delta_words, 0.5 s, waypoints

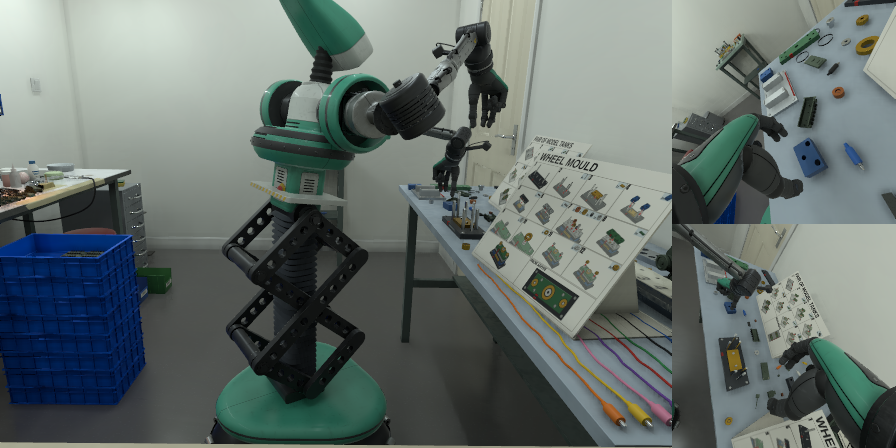R 372 39 1173, 0 100 0, 70 0 72, 55, tips 15 12 125, 23 81 125, 7 82 126, -10 40 66, -21 39 59. L 408 295 1576, -1 100 0, 14 0 -99, 70, tips 15 -4 124, 24 -89 125, 6 -90 125, -10 -40 66, -21 -39 59. Base. Camera 1164, 0 26 97, 100 -2 0

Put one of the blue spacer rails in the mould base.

R right 0t500500500r500500500l500500500 L right 10 down 21 away 1 ccw 1 open 1t500501500i500499500m500500500r499500500l501500501 B500500500
